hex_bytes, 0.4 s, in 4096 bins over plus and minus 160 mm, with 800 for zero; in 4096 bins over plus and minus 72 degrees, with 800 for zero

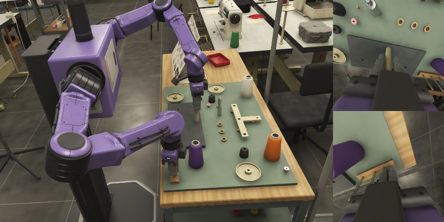R -32 730 686, 0 100 0, -25 0 -97, 7. L 77 670 1001, 0 100 0, 3 0 -100, 28. Base. Camera 1589, -4 57 82, 100 8 0

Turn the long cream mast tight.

800800800800800800FFB7F87FD8028047FE2B3B2A800800800
